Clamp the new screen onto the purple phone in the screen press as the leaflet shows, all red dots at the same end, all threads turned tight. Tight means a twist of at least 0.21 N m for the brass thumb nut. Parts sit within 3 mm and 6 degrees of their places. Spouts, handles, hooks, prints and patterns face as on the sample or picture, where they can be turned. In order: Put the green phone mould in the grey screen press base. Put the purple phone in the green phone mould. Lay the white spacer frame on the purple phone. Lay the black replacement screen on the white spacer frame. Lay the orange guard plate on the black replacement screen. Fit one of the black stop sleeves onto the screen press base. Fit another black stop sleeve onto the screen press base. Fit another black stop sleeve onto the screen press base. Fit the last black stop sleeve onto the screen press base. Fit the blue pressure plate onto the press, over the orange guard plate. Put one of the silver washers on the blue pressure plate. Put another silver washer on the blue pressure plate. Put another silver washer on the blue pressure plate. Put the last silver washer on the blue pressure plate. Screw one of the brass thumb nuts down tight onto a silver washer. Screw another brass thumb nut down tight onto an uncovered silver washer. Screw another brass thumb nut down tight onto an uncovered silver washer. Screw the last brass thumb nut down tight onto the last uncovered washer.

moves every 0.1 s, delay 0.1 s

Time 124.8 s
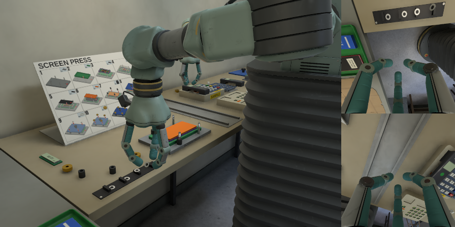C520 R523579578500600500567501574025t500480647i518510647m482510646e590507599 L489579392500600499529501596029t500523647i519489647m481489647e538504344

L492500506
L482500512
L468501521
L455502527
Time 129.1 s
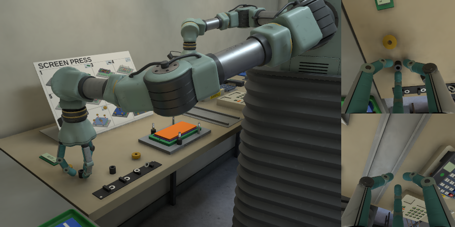C520 R523579578500600500567500574025t500480647i518510647m482510646e590507599 L441604421500600500529500596024t500520647i518490647m483490647e503537387

Lt500494500i495502500m505503500
Lt500495500i495502500m505503500
Li495503500m503502500
Lt500497498i496503498m505503497
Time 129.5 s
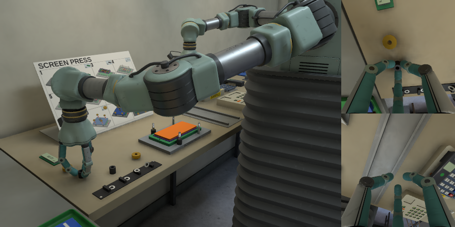C520 R523579578500600500567500574025t500480647i518510647m482510646e590507599 L441604422500600500529500596014t500514647i514492647m487492648e503537387

Lt500495497i494504496m507504496
L501495500
L501488500
L502474501t500496498
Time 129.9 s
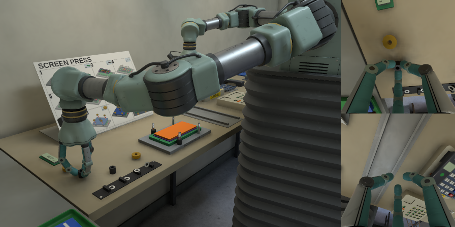C520 R523579578500600500567500574025t500480647i518510647m482510646e590507599 L441603421500600500529500596013t500514647i513493647m487493647e503537387

L503459501
L510450507
L523449517
L539459528
